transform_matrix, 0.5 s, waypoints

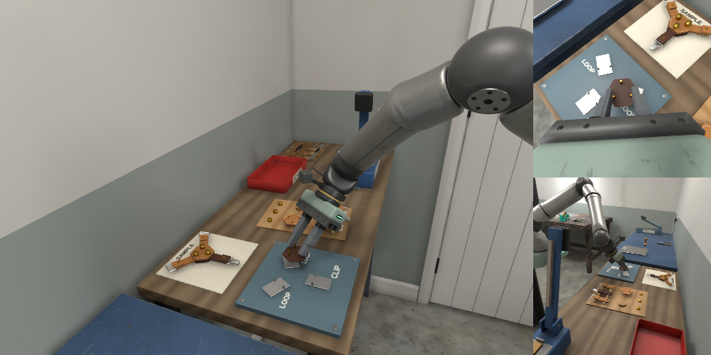R 612 35 63, 38 50 -78, 80 -60 0, 34. Base. Camera 409 617 516, 39 -82 -41, -91 -41 -5
matrix: 0.465 0.799 0.381 0.612 0.622 -0.601 0.502 0.035 0.630 0.004 -0.776 0.063; gripper: 0.034
base: 0.000 0.000 0.000

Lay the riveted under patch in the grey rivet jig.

matrix: 0.378 0.871 0.312 0.601 0.678 -0.490 0.547 0.075 0.630 0.005 -0.777 0.044; gripper: 0.024
